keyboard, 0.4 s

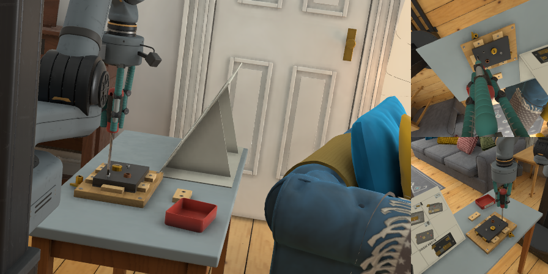R -165 360 1480, -1 100 0, -26 0 97, 28. Camera 529, 3 24 97, 99 -12 0

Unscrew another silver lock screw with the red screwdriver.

> a1 r2 x28
